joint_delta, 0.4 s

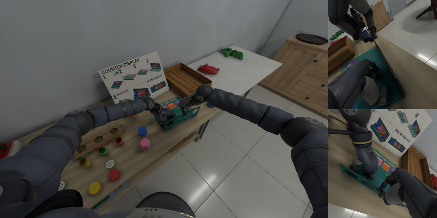R joints 70 26 -85 85 61 -59 25, 578 -46 102, -13 -10 -99, 78 60 -16, 0, tips 15 42 123, 17 53 123, 6 45 63, -10 43 56, -22 42 51. L joints 57 26 -83 70 87 -40 -19, 564 44 0, -15 -10 -98, -57 82 0, 18, tips 17 -23 108, 17 -70 109, 6 -43 74, -10 -40 66, -21 -39 59. Torso joints 749. Base. Camera 125 11 657, 64 10 -76, 15 -99 0

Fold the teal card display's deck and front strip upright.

R488506481501493518505500t504525487i504479490m500500500r500500500l501499501 L526536505566486474549494t499499498i500503498m500500501r500501500l500500501 B500500500
